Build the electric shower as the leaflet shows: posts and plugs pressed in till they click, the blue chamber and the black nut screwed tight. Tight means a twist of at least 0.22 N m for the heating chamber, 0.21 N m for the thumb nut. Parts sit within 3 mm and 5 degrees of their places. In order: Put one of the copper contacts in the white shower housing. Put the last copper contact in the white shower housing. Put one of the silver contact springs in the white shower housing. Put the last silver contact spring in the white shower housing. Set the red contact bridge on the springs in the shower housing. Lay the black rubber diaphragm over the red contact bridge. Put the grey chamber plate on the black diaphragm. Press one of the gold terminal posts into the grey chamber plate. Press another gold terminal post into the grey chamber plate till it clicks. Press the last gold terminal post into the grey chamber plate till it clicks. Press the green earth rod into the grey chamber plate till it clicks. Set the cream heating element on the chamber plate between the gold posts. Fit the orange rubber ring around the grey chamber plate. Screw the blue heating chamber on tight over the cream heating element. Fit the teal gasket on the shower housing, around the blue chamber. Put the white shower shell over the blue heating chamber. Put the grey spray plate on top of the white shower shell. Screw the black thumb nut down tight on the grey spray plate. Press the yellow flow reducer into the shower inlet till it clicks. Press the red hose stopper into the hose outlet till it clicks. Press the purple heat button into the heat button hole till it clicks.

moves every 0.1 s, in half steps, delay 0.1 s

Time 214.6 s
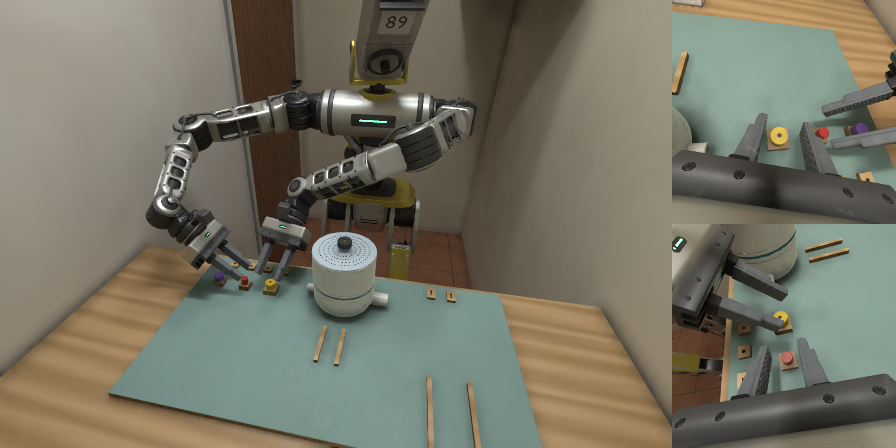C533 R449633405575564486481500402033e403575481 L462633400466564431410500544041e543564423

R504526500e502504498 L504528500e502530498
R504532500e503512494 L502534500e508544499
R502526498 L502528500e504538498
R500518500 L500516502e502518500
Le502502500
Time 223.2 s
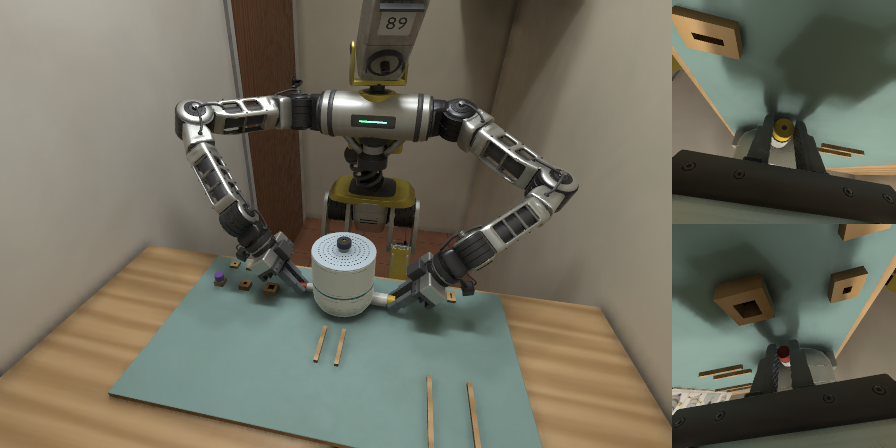C533 R483641401563577487520500598026e414562460 L532642390437577513480500402036e623589428

L500500498
R498498502 L502498498
R483490504 L510488497
R467480507 L522474496
R451468511 L527454495498502496500
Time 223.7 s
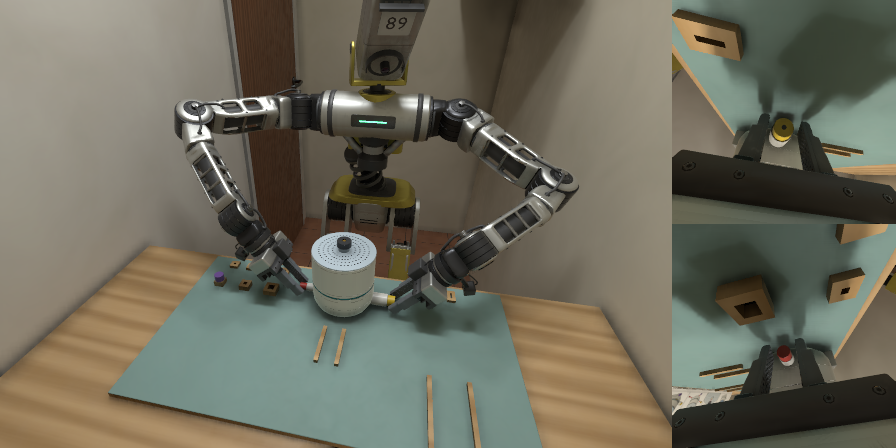C533 R482640401563577487520500598028e413561461 L533641390437576513480500402036e623589428

R442460512 L522436496495506489500
R449464511 L504416498492510481500
R461474508496494502500 L488406503491514473500
R480486504475468506500 L477400506489516469500
R494496501451440511500 L473402507487516469500
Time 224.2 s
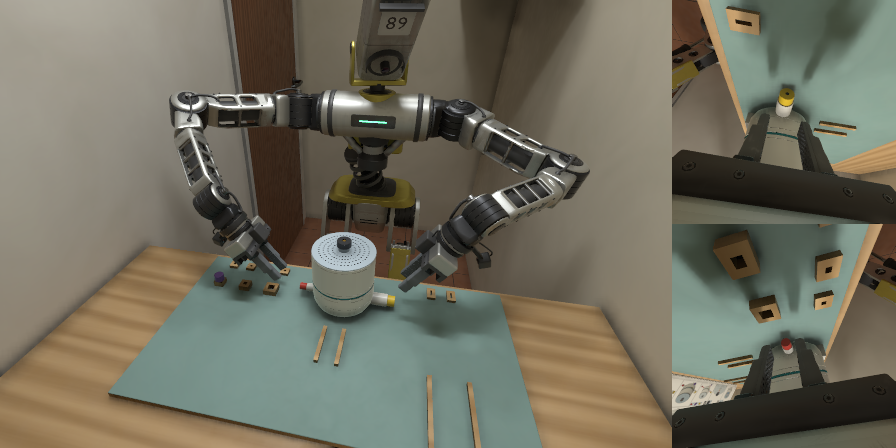C533 R468631404563577487516504599028e407559471 L536620389451586513472498404036e620575423

R500500500438424514500 L463412508487516469500
R500500500436422514500 L451428509487516469500
R498500498436422514500 L432450513487516469500
R500500500436422514500 L420470516487518469514
R500500500436422514500e498514504 L412486519489516469500
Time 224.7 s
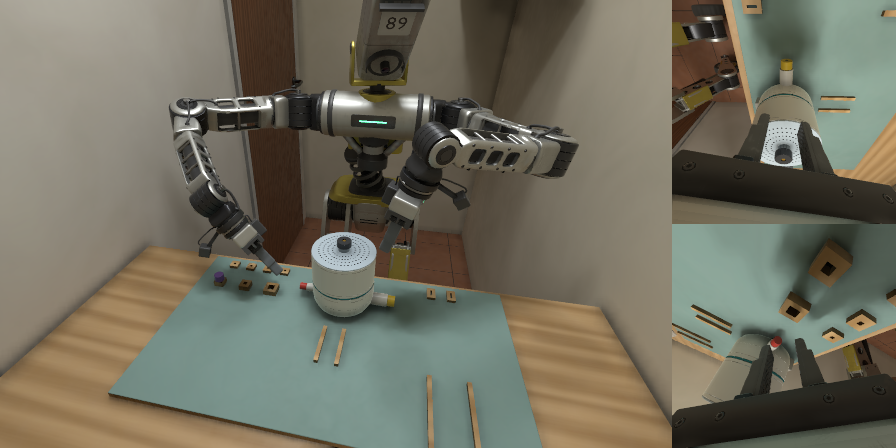C533 R468631404562577487456548576028e406564473 L525601392476597507458497409036e603562415

R500500500436422514500 L414498518489514473500
R500500500436422514500 L434506514490510479500
R500500500436422514500 L461508508493508487500
R500500498436422514500 L484506502497504494500
R500500500440426512500
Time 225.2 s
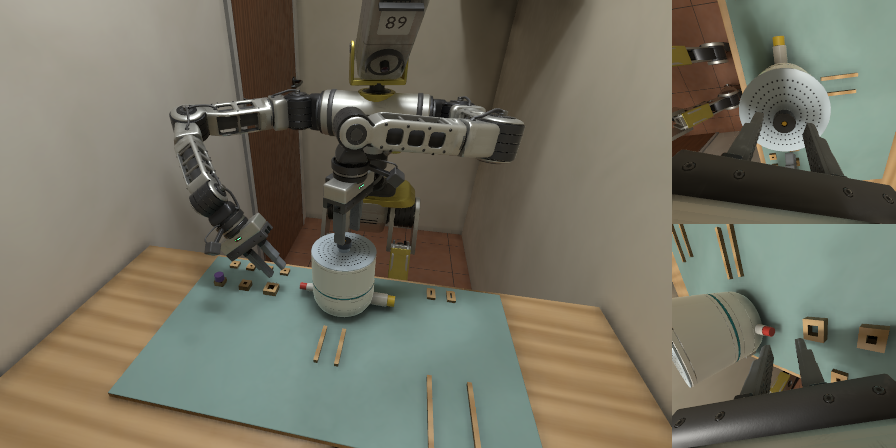C533 R468631404562577487422561484028e405569474 L506601396500600500447500415050e575555413

R492502501457450508500
R482502502474474501503
R468500503480482496500
R457502504477480494503
R453502503473478493500
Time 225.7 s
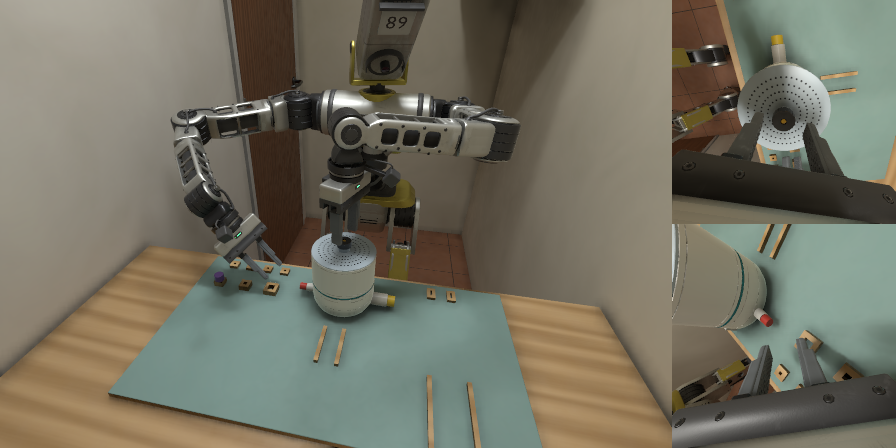C533 R464631404565575485433546442031e404571478 L506601396500600500447500415050e575555413

R451502505473476493503e491506527
R449502505473476493500
R449502505471476493503
R449504507470476495500
R449502507470476495500
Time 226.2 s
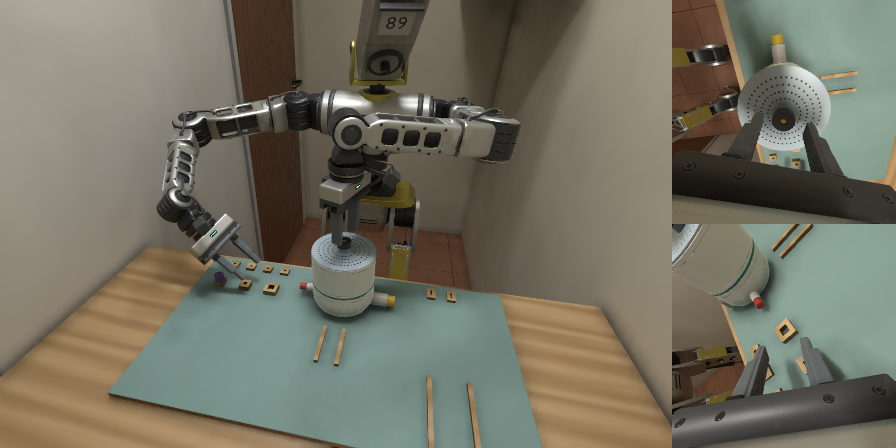C533 R450632406574565481452530418040e402575485 L506601396500600500447500415050e575555413

R451502505471474493500
R451502505471474493500
R453502505470476495500
R457502508474478495500
R465502507480484496500
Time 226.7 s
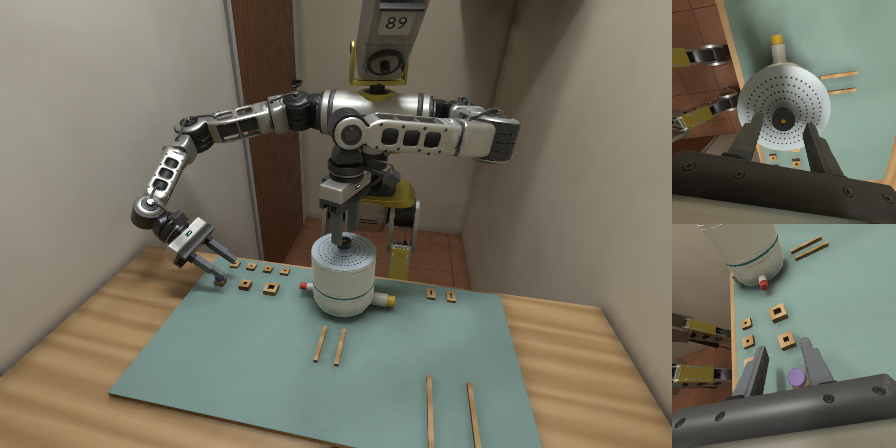C533 R438632407580557482471510405040e402578485 L506601396500600500447500415050e575555413

R476502502486488497500
R490502501
R498500500498498500500
hold
hold
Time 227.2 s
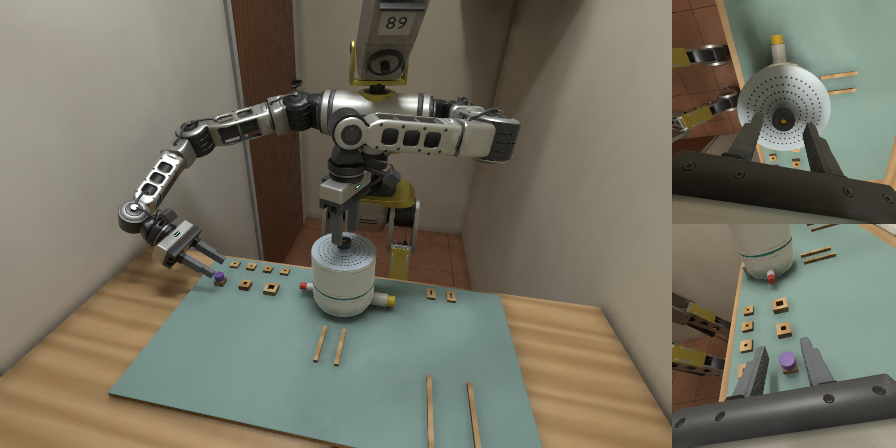C533 R433633408583553483481500402040e403580483 L506601396500600500447500415050e575555413

hold
hold
hold
R500500498
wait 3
R502514500500500500494
R502528500
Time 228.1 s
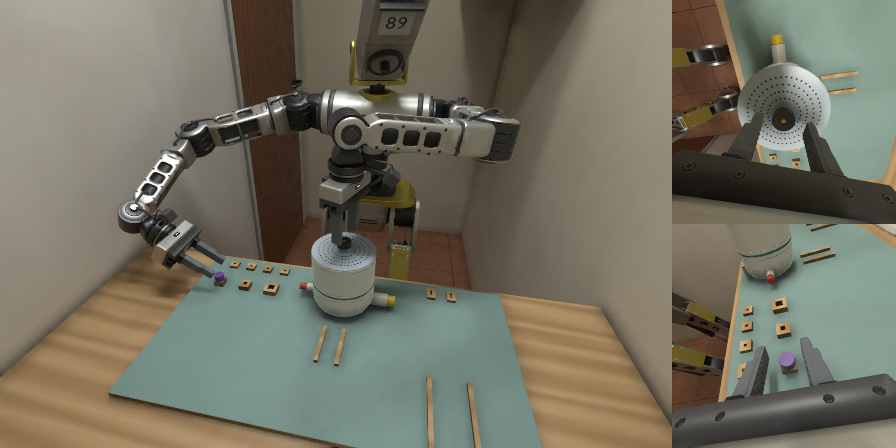C533 R433633408583553483481500402040e403580483 L506601396500600500447500415050e575555413

R502534500
R502530500
R502518500
hold
hold
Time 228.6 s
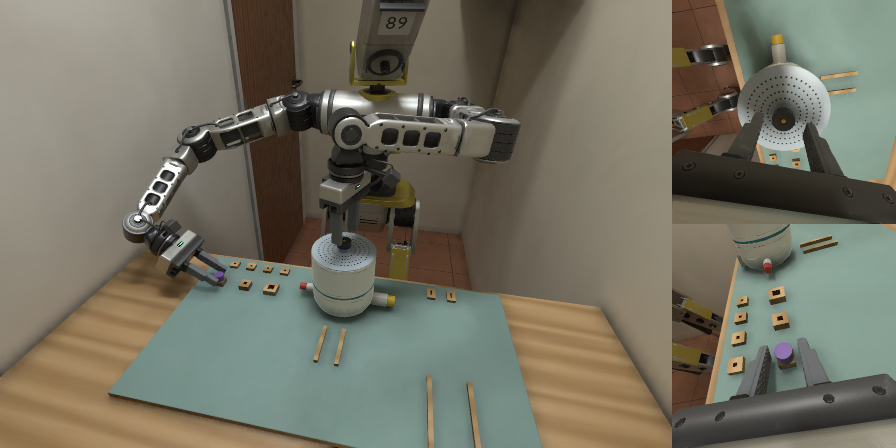C533 R433640408583553483481500402034e404583482 L506601396500600500447500415050e575555413

R500500500500500502466
hold
R500500500500500500500
hold
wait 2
R500482500
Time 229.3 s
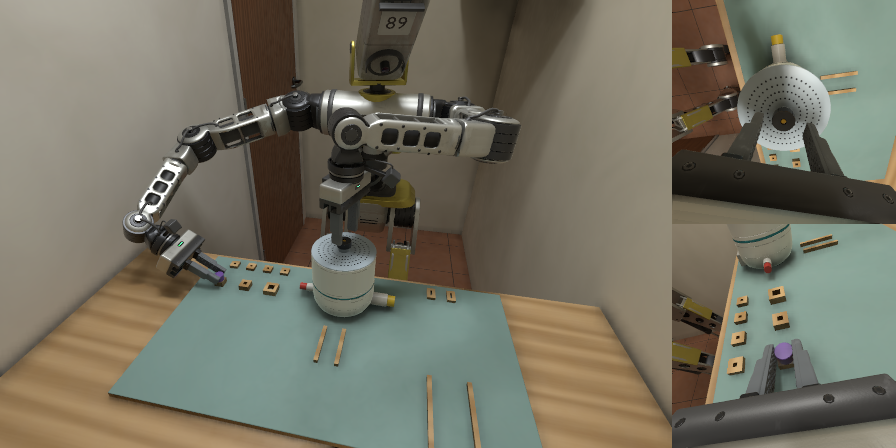C533 R433640408583553483481500402020e404583482 L506601396500600500447500415050e575555413

R504464500500498502500
R516456506495492510500
R533460509488486515500
R545472515486482521500e488466519
R549482515484480522500e492474517
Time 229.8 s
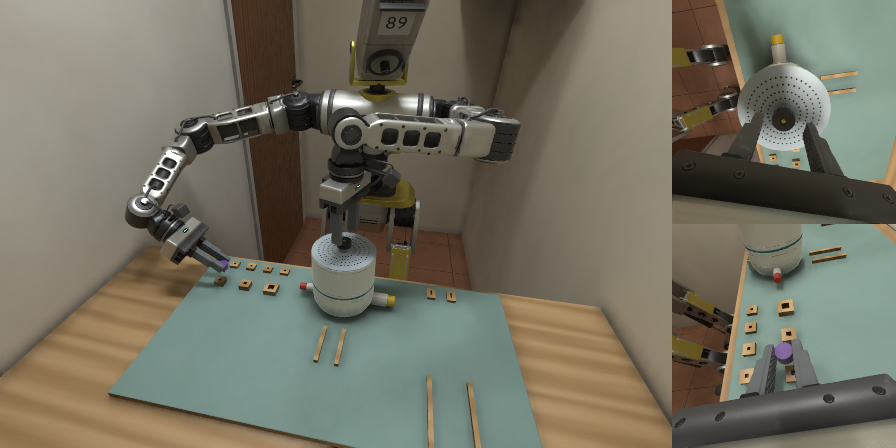C533 R439631410579561487490492401020e402577486 L506601396500600500447500415050e575555413

R551486515483478524500e495482514
R551490515483478524500
R553490513483478524500
R551490515483480524500
R551492515483480526500
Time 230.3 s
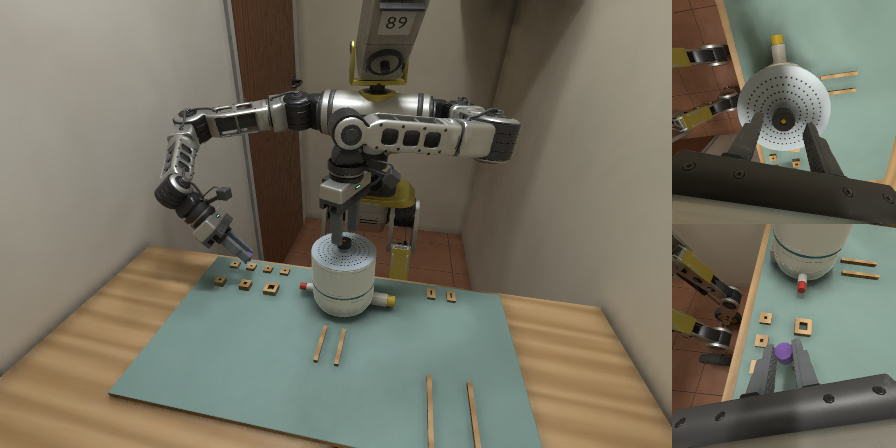C533 R452628413567574490511478403020e401573488 L506601396500600500447500415050e575555413

R551494513483478526500
R553496513483478524500
R553498513483478524500
R551498513483478524500
R551500513483480524500
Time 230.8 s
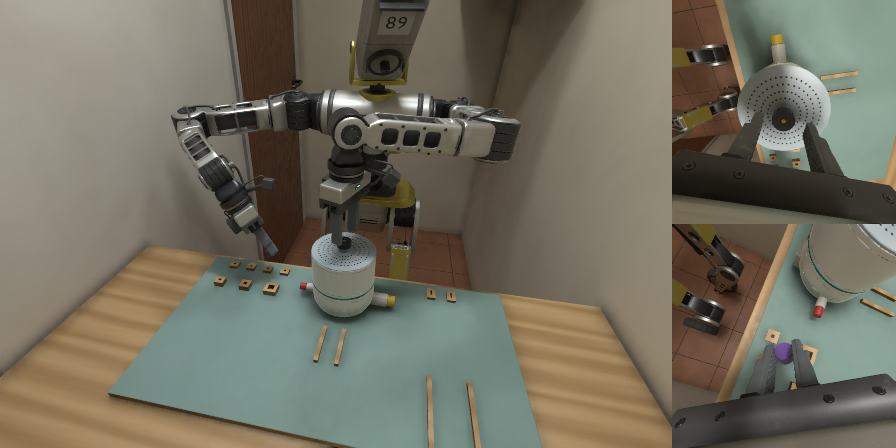C533 R465627417549586489536468412020e401571485 L506601396500600500447500415050e575555413

R553502513483480524500
R553502511483478526500e514488457
R551504511483478526500e519486452
R551506511483478524500
R551508513483480524500
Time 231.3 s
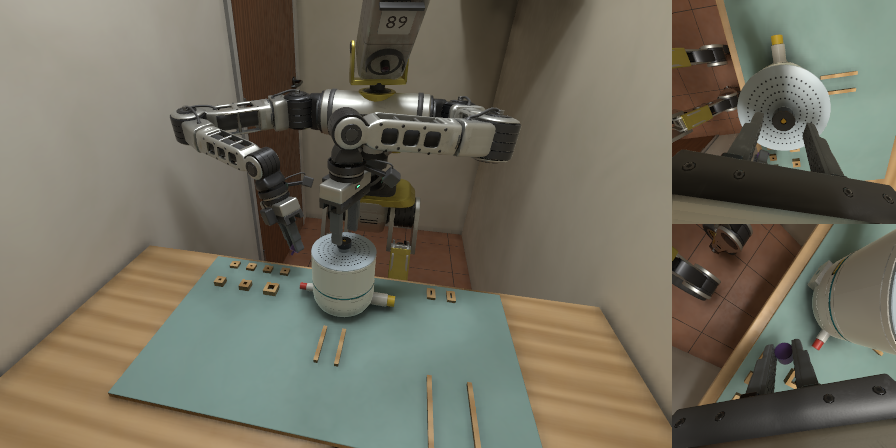C533 R479627420530594483560467427020e405569475 L506601396500600500447500415050e575555413

R551510511483480524500 L500504500
R549512511483478526500 L500516500
R549514509483478526500 L498530500
R547516509483478524500 L498536500
R547518509483480524500 L500536500
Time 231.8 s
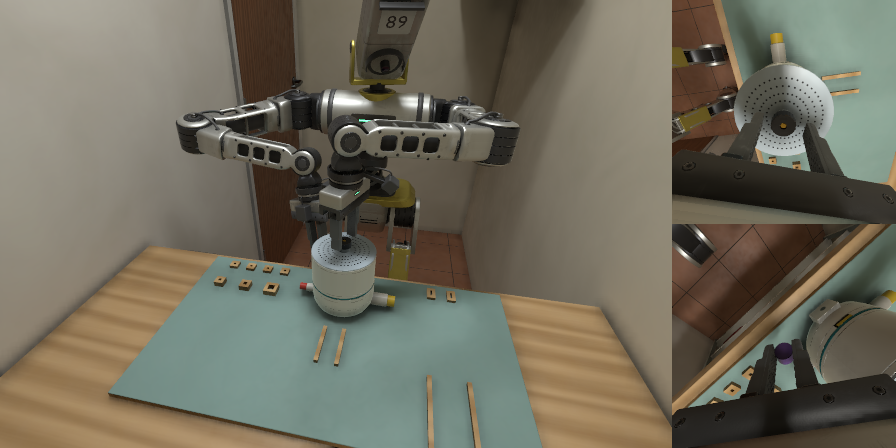C533 R494631423511595471581475448020e418569455 L505606396500600500447500415050e575557412

R547522511483480524500e573502435 L500528500
R549522511483478524500 L500524500
R547524509483478526500 L500520500
R546526507483480526500 L500526500
R544526506484480522500
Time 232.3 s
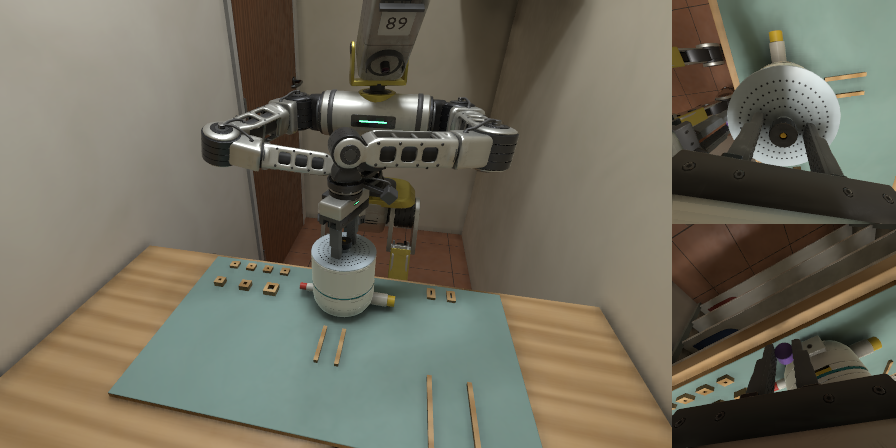C533 R507637426495590457594489468020e439570439 L505609396500600500447500415050e575559412

R542524506486480521500
R532518505490486517500
R520512502493490511500
R508506501
hold
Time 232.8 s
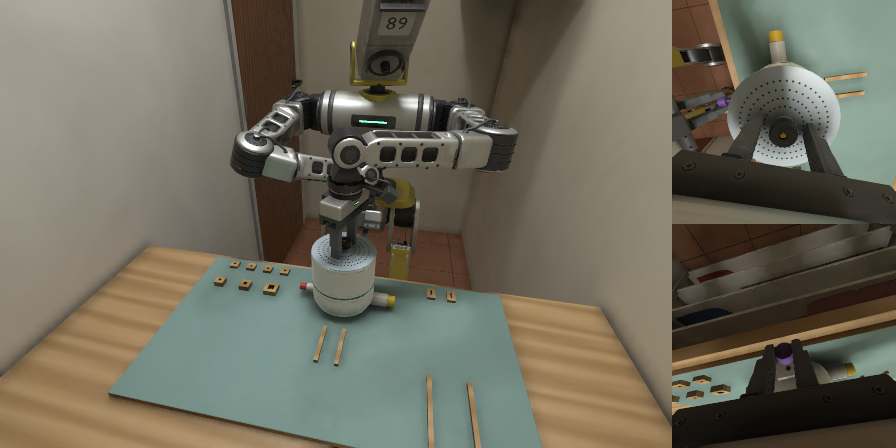C533 R514641427490585448598499480020e453573434 L505609396500600500447500415050e575560412

R500500498
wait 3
R498500496500500502500
R498502496
hold
hold
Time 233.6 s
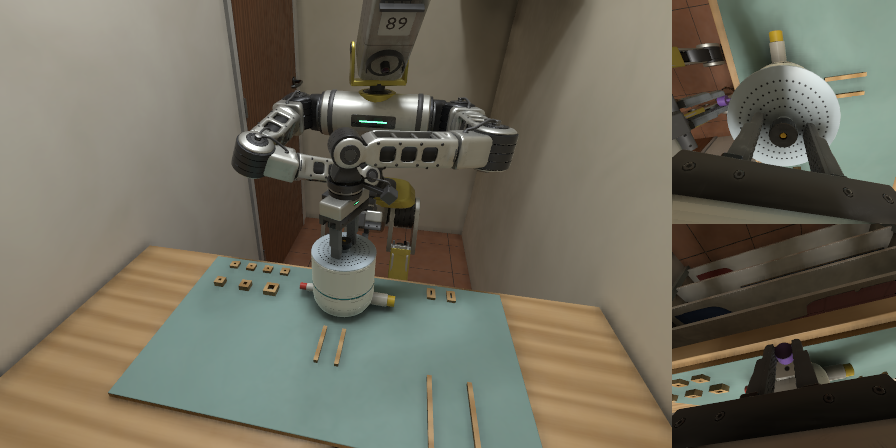C533 R514641427489585448598500480020e454573434 L505609396500600500447500415050e575560412

R500500498
hold
R497500492
R492500481
R487502473
R485502468
R487502471
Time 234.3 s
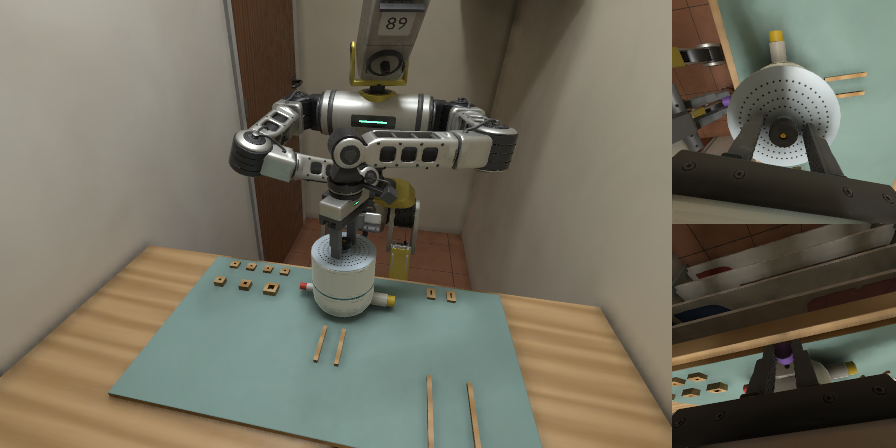C533 R512641423489585448598500480020e451572435 L505609396500600500447500415050e575560412

R490500477
R495500485
hold
hold
R500502498
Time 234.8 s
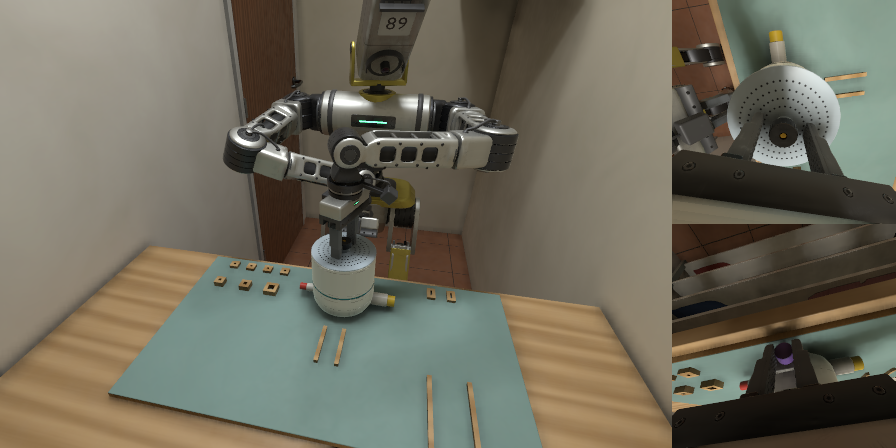C533 R511641419489585448598500480020e449571435 L505609396500600500447500415050e575560412

hold
R500502496
R499502494
R497502490
R495502485
R496502483
R496502483
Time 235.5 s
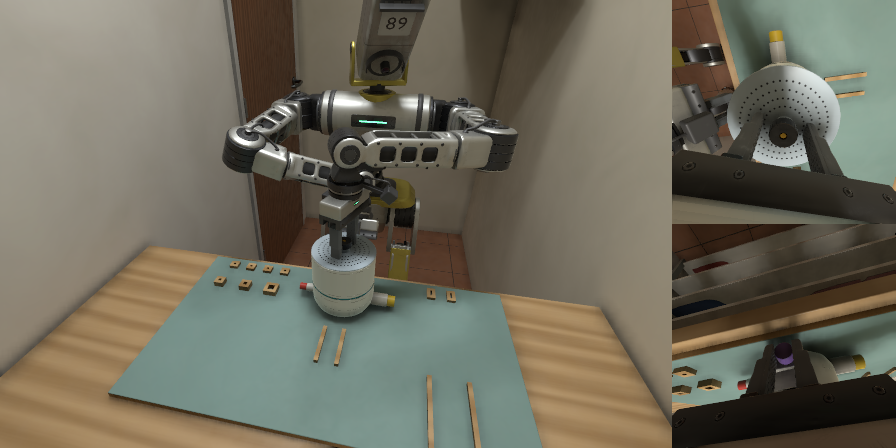C533 R510641417489585448598500480020e449570435 L505609396500600500447500415050e575560412

R496502483
R496502478
R496502478
R494502477498502500500
R496502483 L500526502
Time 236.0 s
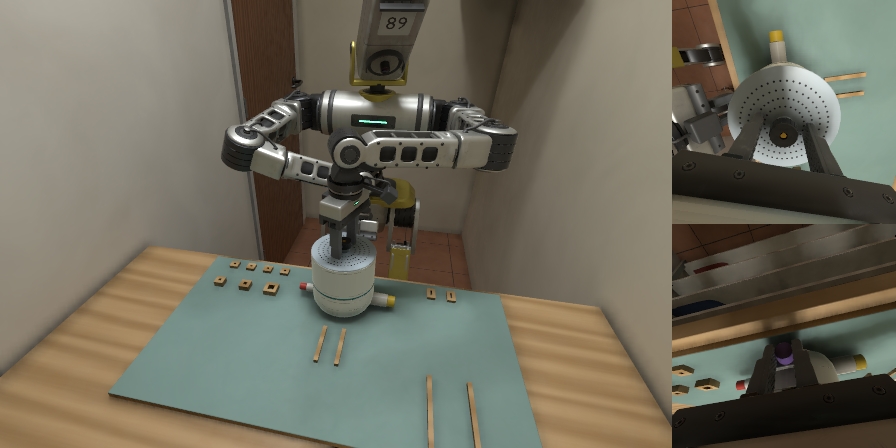C533 R510641416489586449598500480020e448570436 L505609396500600500447500415049e575560412

R497502490
R498502496
R500502502
R502502504
hold
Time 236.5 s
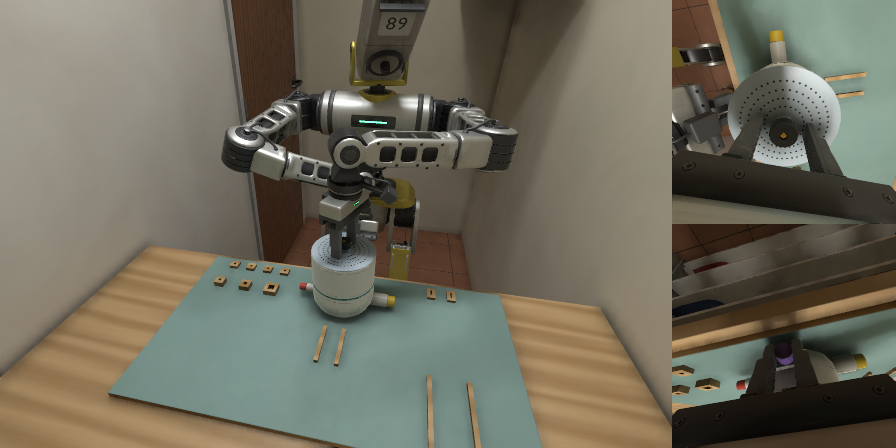C533 R510641416489585448598500479020e448570435 L505609396500600500447500415049e575559412

hold
R500502502
R500502500502500500514
R500502498
R500500498
hold
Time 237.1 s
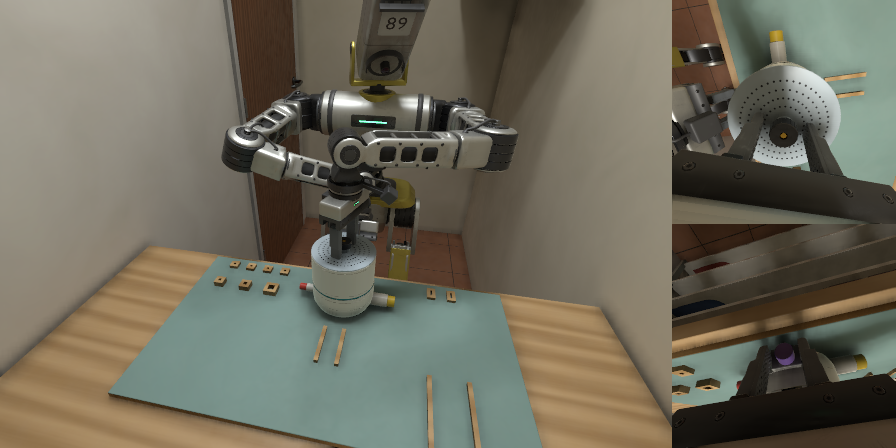C533 R510641416489585449598500479034e448570435 L505609396500600500447500415049e575559412

R500500502 L500524502
R503494514 L500510502
R501484528 L500490502
R478474536504500498500 L500466502
R448470537508502497500 L504444500
R421472530512502497500 L525442494
